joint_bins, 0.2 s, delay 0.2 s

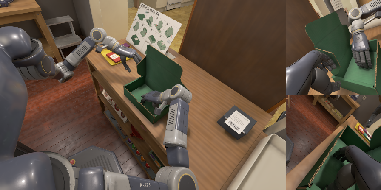R joints 19 67 -74 70 96 -77 -64, 480 15 876, 1 2 -100, -30 95 2, 88, tips 15 -5 124, 21 98 125, 4 98 125, -13 99 122, -28 99 105. L joints 68 46 -54 107 80 -76 -21, 483 208 1000, 21 -36 -91, -72 57 -39, 35, tips 15 -22 124, 21 -71 125, 4 -73 126, -12 -73 121, -27 -75 109. Torso joints 545. Base. Camera 204 -292 1485, 37 51 -77, 86 -51 7

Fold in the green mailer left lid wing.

128 128 128 128 128 128 128 195 128 128 128 128 128 128 128 128 128 128 128 128 128 128 128 116 130 123 132 104 137 142 95 128 128 128 128 128 128 128 128 128 128 128 128 128 128 128 128 128 128 128
